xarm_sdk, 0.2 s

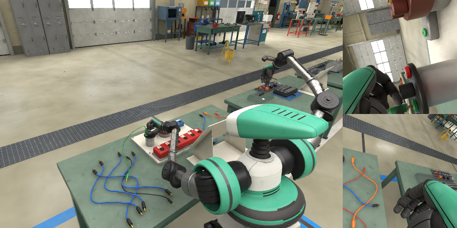R 519 -496 462, 1 0 -100, 92 -39 1, 27, tips 15 26 124, 21 68 126, 4 68 125, -12 69 122, -28 71 109. L 749 217 128, 26 85 -46, -97 24 -9, 1, tips 14 -34 107, 19 -55 108, 6 -45 63, -10 -43 56, -22 -41 51. Base. Camera -367 608 917, 78 -40 -48, -44 -90 4
right.set_servo_cartesian([518.7, -495.6, 461.7, 179.5, -0.4, 67.3])
right.set_gripper_position(241)
right.move_thumb(15.1, 25.7, 123.9)
right.move_index(20.9, 67.9, 125.5)
right.move_middle(4.1, 67.9, 125.4)
right.move_ring(-12.4, 69.3, 121.7)
right.move_little(-27.5, 70.9, 109.0)
left.set_servo_cartesian([749.4, 216.6, 128.5, -169.3, 61.9, -94.6])
left.set_gripper_position(9)
left.move_thumb(13.5, -33.9, 107.3)
left.move_index(18.7, -54.7, 108.3)
left.move_middle(6.5, -45.2, 62.9)
left.move_ring(-10.1, -43.0, 55.9)
left.move_little(-22.3, -41.4, 50.7)
base.move(0.0, 0.0, 0.0)

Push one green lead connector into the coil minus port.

right.set_servo_cartesian([519.1, -495.3, 461.5, 179.5, -0.4, 67.3])
right.set_gripper_position(246)
right.move_thumb(15.2, 25.7, 123.9)
right.move_index(20.9, 68.1, 125.5)
right.move_middle(4.1, 68.2, 125.4)
right.move_ring(-12.4, 70.0, 121.7)
right.move_little(-27.4, 70.8, 108.9)
left.set_servo_cartesian([749.5, 217.5, 124.6, -169.3, 62.0, -96.3])
left.set_gripper_position(0)
left.move_thumb(16.1, -42.0, 103.0)
left.move_index(20.2, -47.4, 104.4)
left.move_middle(6.5, -45.2, 62.8)
left.move_ring(-10.2, -43.2, 55.8)
left.move_little(-21.7, -41.5, 51.2)
